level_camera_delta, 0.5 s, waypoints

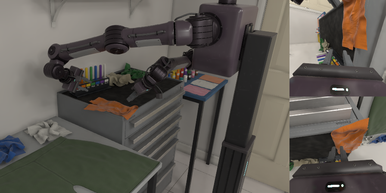R -35 524 1205, -58 77 27, -52 -9 -85, 14. L -252 470 1209, 52 53 66, -32 85 -42, 33. Base. Camera 1545, 3 39 92, 100 -7 0

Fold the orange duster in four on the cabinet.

R500501500500500500500 L501564500500500500500 B500500500
